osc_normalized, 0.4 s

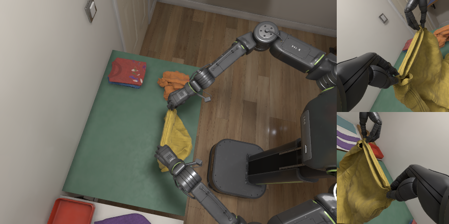R 647 -58 278, 20 17 -96, 74 62 27, 1, tips 10 32 105, 14 45 106, 4 46 107, -11 39 103, -23 40 92. L 648 147 279, 20 -17 -96, -74 62 -27, 0, tips 11 -37 104, 20 -47 106, 3 -49 105, -10 -39 101, -24 -42 91. Base. Camera 660 304 1155, 1 -36 -93, -98 -19 7

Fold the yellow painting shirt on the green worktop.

[0.135, 0.002, -0.149, -0.016, 0.022, -0.004, 1.00, 0.000, 0.000, 0.000, 0.000, 0.000, 0.000, 0.000, 0.000, 0.000, 0.000, 0.000, 0.000, 0.000, 0.000, 0.000, 0.136, 0.000, -0.147, 0.011, 0.019, 0.000, 1.00, 0.000, 0.000, 0.000, 0.000, 0.000, 0.000, 0.000, 0.000, 0.000, 0.000, 0.000, 0.000, 0.000, 0.000, 0.000, 0.000, 0.000, 0.000]
